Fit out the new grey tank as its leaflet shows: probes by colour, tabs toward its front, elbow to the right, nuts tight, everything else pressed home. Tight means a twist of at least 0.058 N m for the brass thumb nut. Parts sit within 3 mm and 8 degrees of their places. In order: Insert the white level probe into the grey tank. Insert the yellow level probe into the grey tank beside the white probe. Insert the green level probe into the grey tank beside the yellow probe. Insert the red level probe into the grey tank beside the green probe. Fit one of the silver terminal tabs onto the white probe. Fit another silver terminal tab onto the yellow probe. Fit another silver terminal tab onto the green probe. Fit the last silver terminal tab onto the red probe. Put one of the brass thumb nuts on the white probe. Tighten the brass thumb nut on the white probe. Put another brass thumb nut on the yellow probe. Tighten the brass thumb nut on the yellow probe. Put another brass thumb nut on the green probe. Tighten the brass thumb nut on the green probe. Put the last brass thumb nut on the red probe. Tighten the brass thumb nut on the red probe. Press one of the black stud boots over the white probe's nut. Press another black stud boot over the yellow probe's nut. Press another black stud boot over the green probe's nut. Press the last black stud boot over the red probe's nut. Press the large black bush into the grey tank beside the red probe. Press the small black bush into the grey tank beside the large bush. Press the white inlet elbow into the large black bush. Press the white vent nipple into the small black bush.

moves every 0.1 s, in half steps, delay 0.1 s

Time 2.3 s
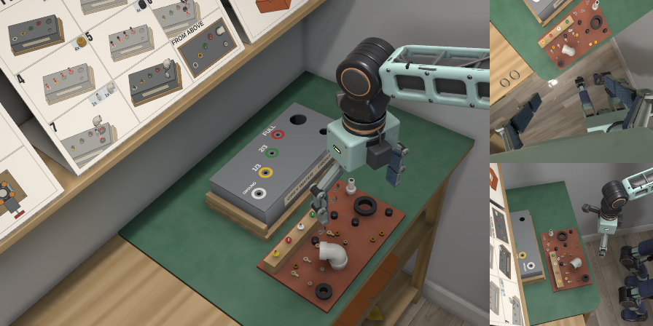C545 R528689411500600500588500548138e598606359

hold
B500498500
B501493500
B503487500
B504480500
B505474500
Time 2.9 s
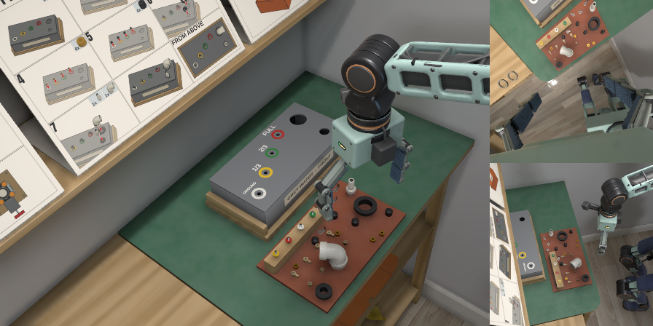C545 R531689413500600500588500548138e600606361

B506470500
B507468500
B507467500
B506466500
B506467500
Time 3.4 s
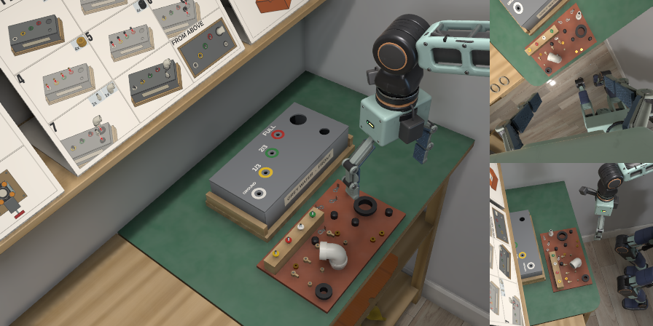C545 R544689424500600500588500548138e612606371

B506470500
B505475500
B504481500
B502487500
B501493500
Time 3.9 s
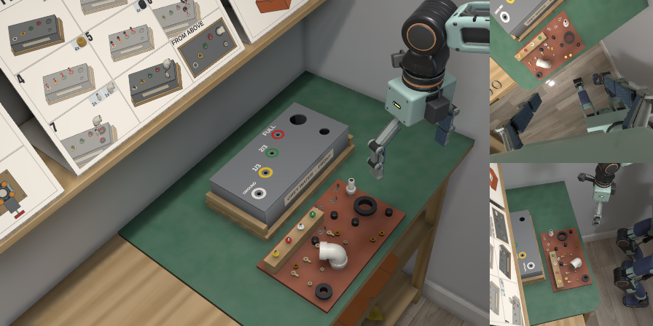C545 R555689434500600500588500548138e624606381

hold
hold
hold
R500504500
R500518500e500518500
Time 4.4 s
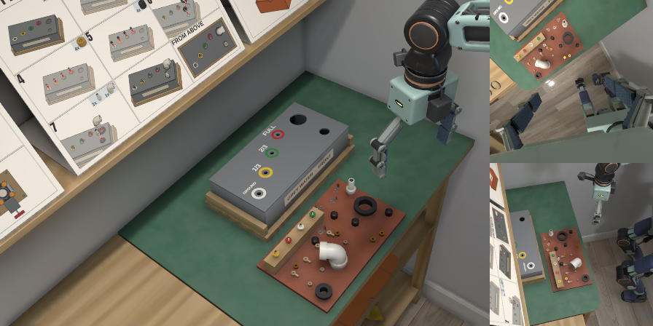C545 R556689434500600500588500548138e625606382

R500534500e500536500
R500546500e500544500
R500552500e498542501
R500548500e500542500
R500542500e500542500
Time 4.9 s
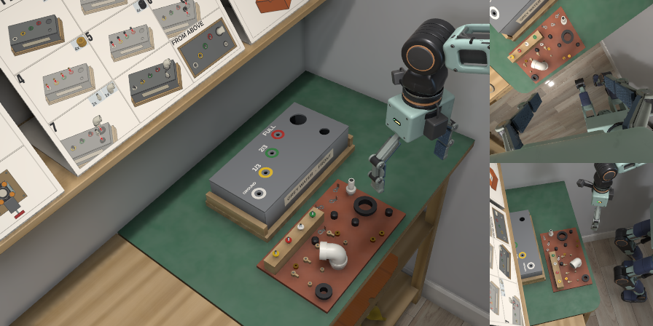C545 R556701434500600500588500548138e625614382

R501540502e500542500
R500540500e500542500
R500536500e502542499
R500522500e502536499
hold
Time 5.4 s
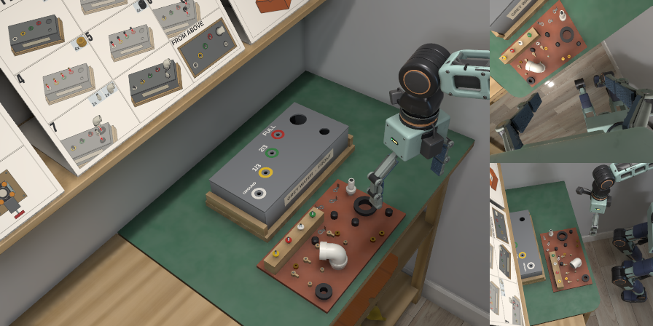C545 R556711434500600500588500548138e625626382

hold
hold
hold
hold
R493502503500498500500
R482502508501494497500
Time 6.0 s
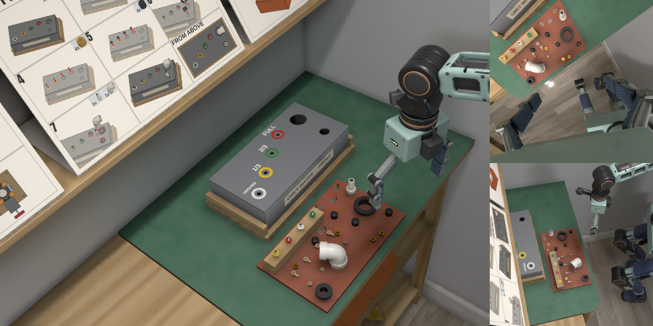C545 R556711434500600500588500548138e625628382

R453502517501486497500
R423502530500478500500
R399502540500472500500
R388504544500468500500
R379516544501466502500
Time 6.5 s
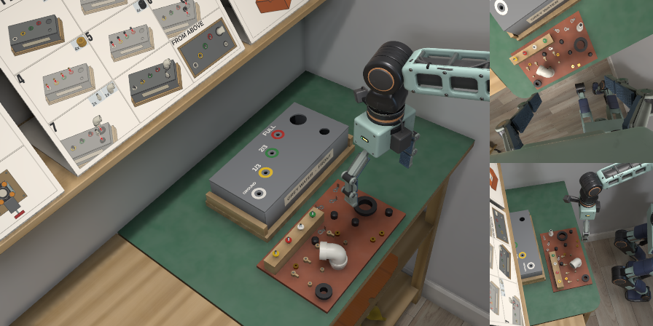C545 R541711440502600500579499561138e613633393

R384532544501466502500
R397556538501468502500
R412578534503474501500
R442586522503484503500
R470578510502492504500
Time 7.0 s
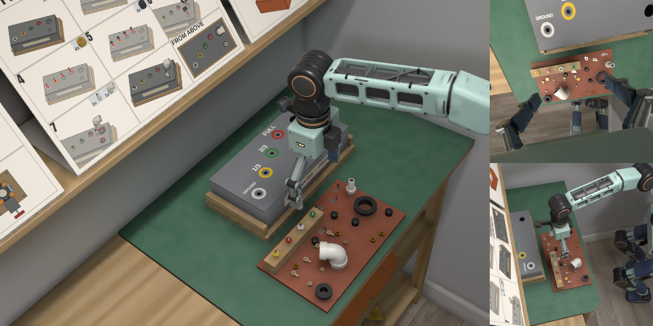C545 R512723452502600500558499582138e587653409

R491554504
R499532503
R501512502
hold
R500500500
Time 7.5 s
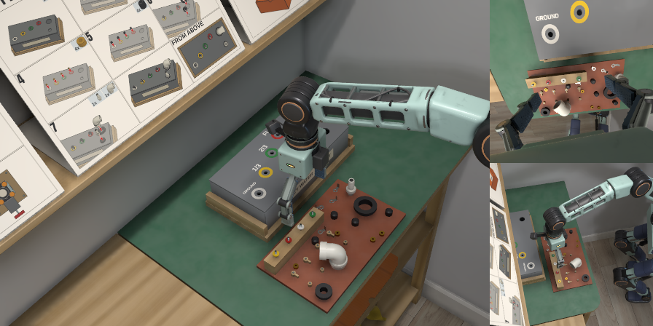C545 R508736453501600500555499584138e584657411

hold
hold
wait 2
R497500493
R494502481498500501500
R484502457
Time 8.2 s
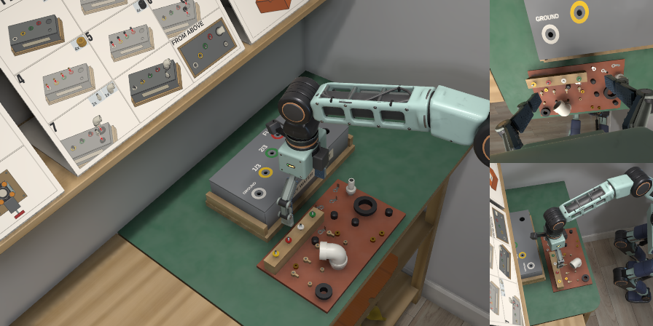C545 R508736453501600501555499584138e584657411

R477500434
R471498421
R474500426
R480500448
R491502473
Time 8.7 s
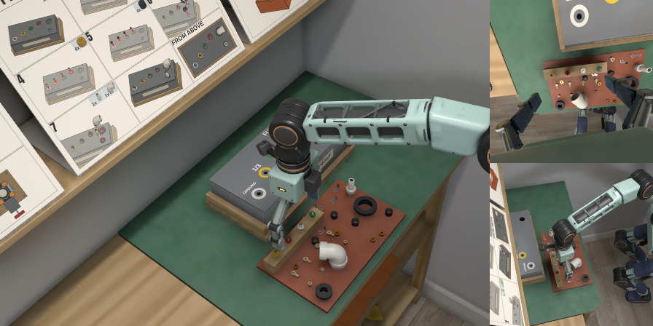C545 R502736436501600500555500584138e582654404

R497508493499500503500
R497512499
R500508500
hold
hold
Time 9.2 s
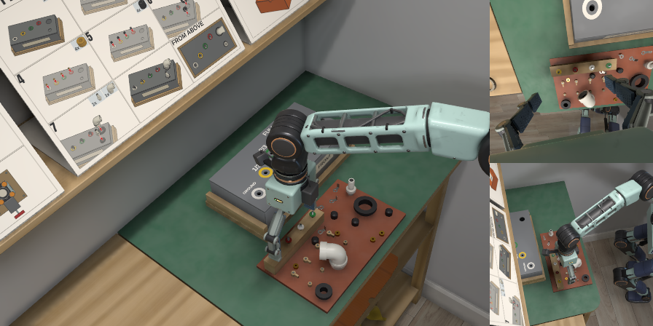C545 R500738433500600500555500584138e582654403

R500500500
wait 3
R500488506
R501478519501500502500
R504480546503500503500
R504490572504500505500
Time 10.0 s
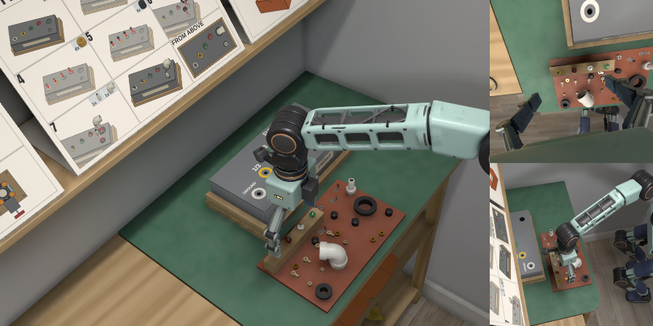C545 R501736434499600500555501584138e583654403

R506498597506500508500
R507498612506500510500
R508498618506500510500
R505500617506500510500
R505500602506500510500
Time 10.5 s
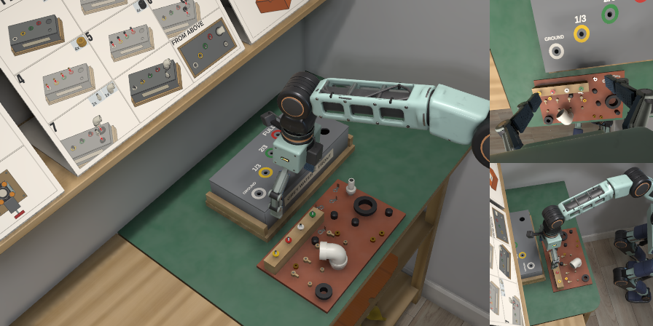C545 R502734461492600505555501584138e584659413

R507500584506500508500
R503500555505500507500
R500500526
R499498509
hold
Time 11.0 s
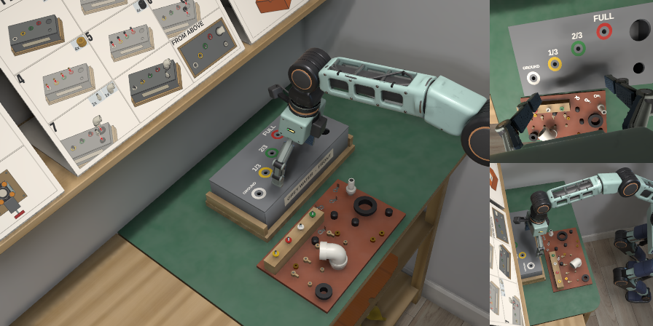C545 R504734479485599508554501584138e584665421

hold
hold
R500500500
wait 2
R500500494503502501460
R499500483504502505460
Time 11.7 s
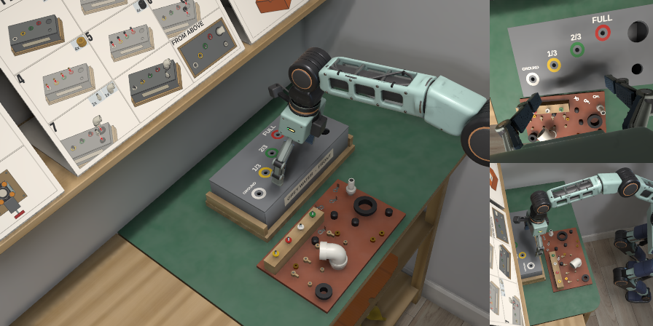C545 R504734480485598509555501584138e584665421

R503498460507504512460
R505498439511508517460
R507496417516510524460
R507496402520510526460
R508502406519510525460
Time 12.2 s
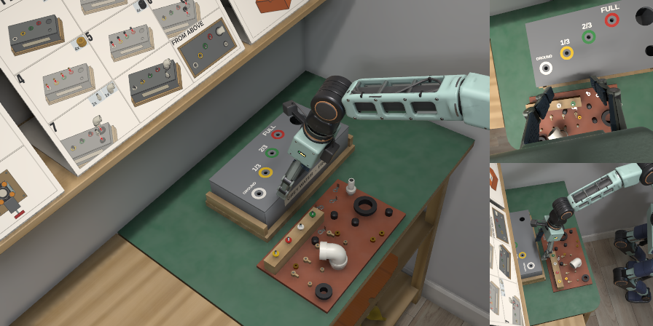C545 R504734465471593521560500580080e595647409

R507512417517510521460
R503530440511506515460
R503546466506502508472
R502548488
R500536496
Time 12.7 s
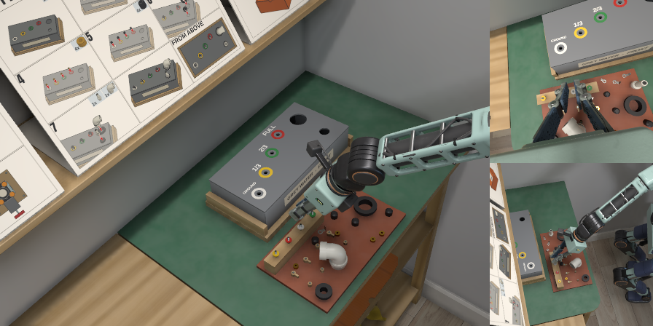C545 R505741448459585534565500576016e602636391

R500518500
hold
hold
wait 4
R500502500500502500496
R498504501
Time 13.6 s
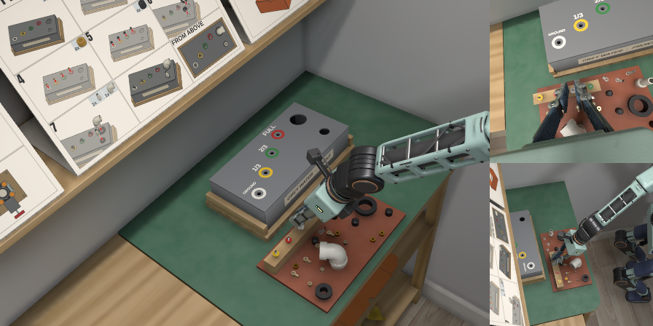C545 R505744448460585534564500576016e600638391

R498508501
R498512501
R500514500
R500514500
R500510500
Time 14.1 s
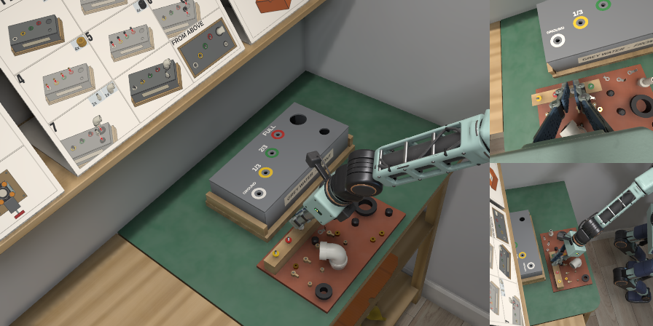C545 R505747448460585534565500576012e598638391

R500506500
R500502500
hold
R500500500500500500488
hold
hold
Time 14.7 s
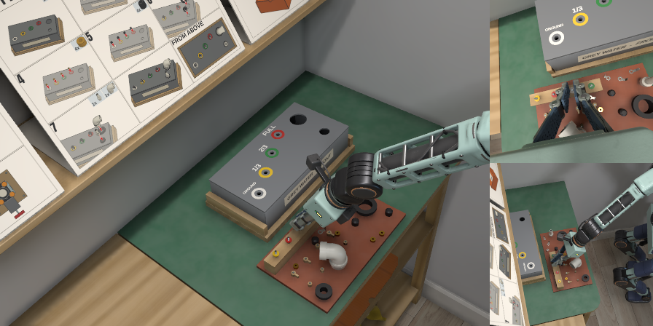C545 R505748448460585534565500576011e597639392

hold
hold
hold
hold
hold
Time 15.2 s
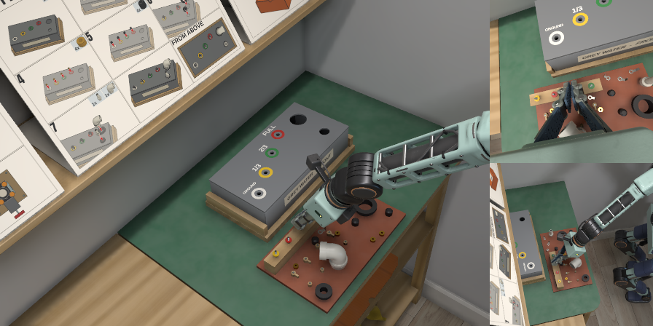C545 R505748448460585534565500576003e597639392

R499488498
R499472498
R498444501
R495420504
R483412516
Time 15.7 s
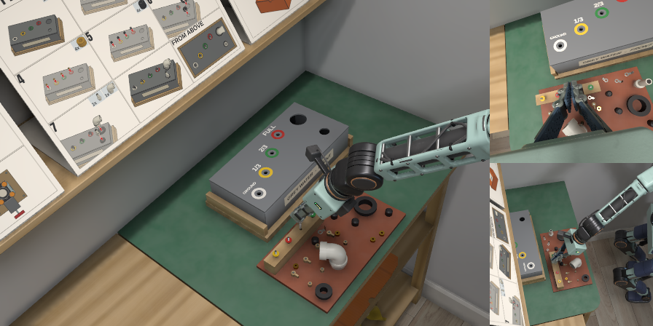C545 R504739448460585534565500576003e600637391

R466420527
R443452545
R423476560
R419496562
R431500553
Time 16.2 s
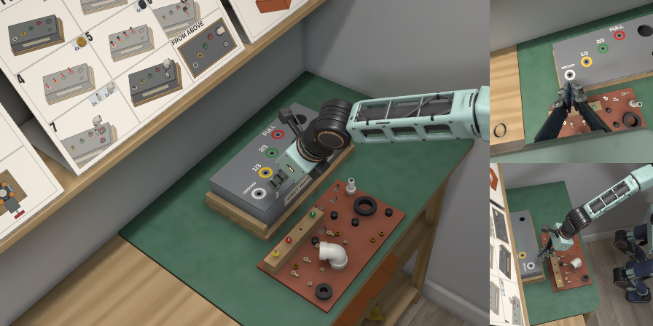C545 R491725459461586534565500576003e597641396

R456500535
R478502520
R492508508
R498514501
hold
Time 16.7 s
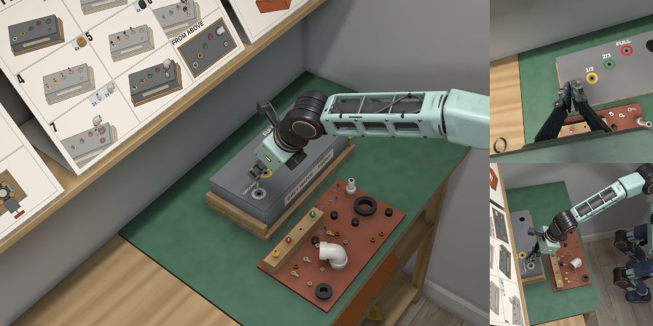C545 R482726466460585534565501576003e588649403

hold
hold
R500500500
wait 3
R500502500
R502504499
R502506499
R500506500
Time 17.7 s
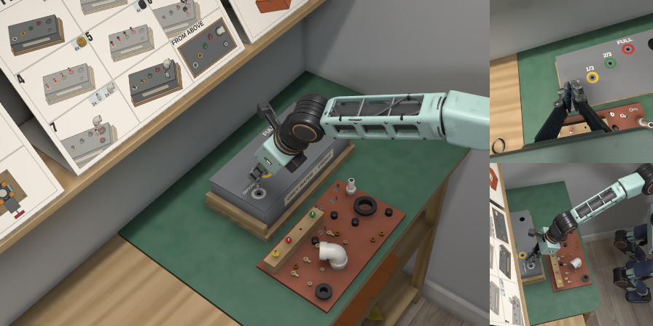C545 R483727466460585534565500576003e587649403

R500510500
R500512500
R500512500
R500510500
R500508500
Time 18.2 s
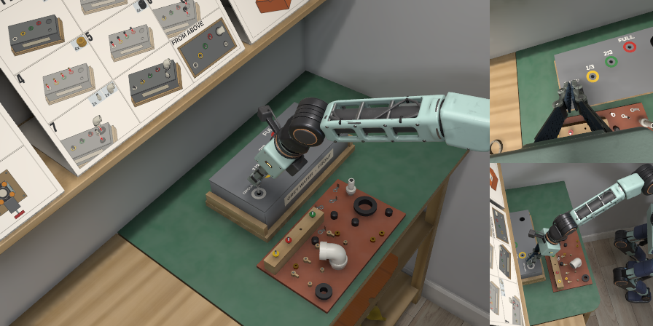C545 R483730466460585534565500576003e587650403

R499506498
hold
hold
hold
R500502500
R500504500
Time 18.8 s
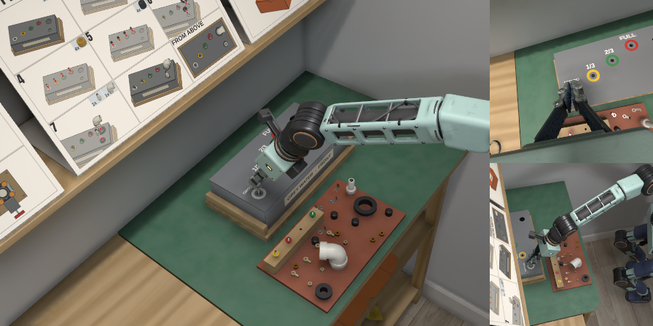C545 R483731466460585534565500576003e587650403

R500510500
R500514500
R500518500
R500522500
R500524500
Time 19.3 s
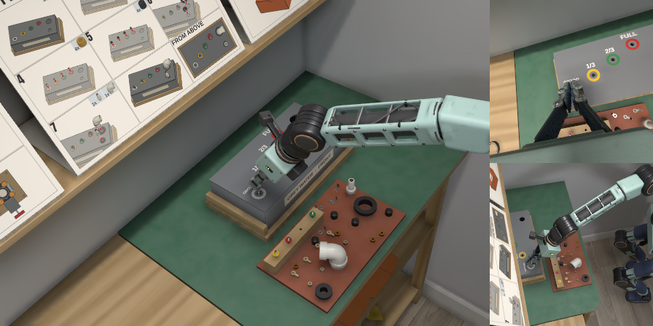C545 R483733465459585534565501576003e586650403

R500522500
R500528500
R500532500
R501536502
R501542502
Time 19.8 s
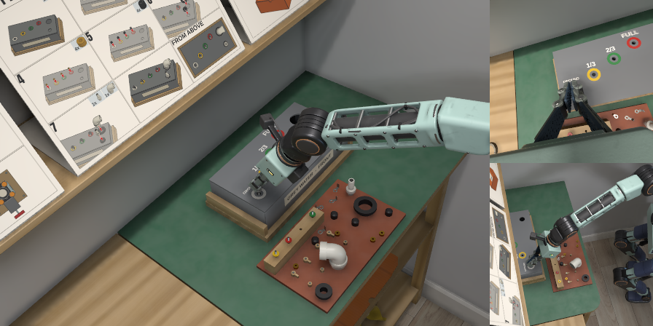C545 R483734465459584535565501576003e586650403

R501538502
R500536500
R500534500
R500532500
hold
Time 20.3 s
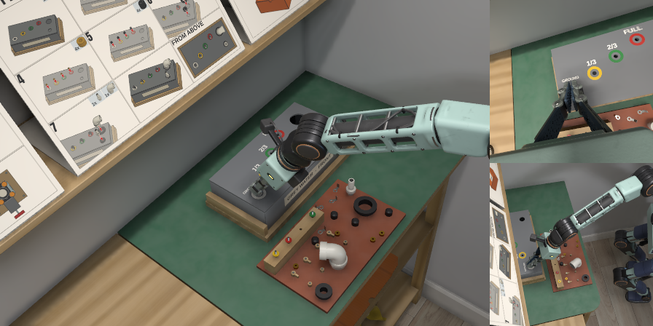C545 R482737465458584535565501576003e585651403

hold
R501526502
R501518502
R500510500
R500504500
R500498500
R500494500
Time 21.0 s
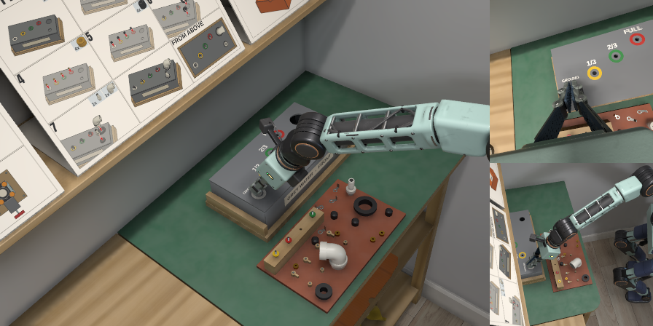C545 R482737466459585534565501576003e585651403

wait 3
R502494499
hold
hold
R502496499
R502500499500500500512
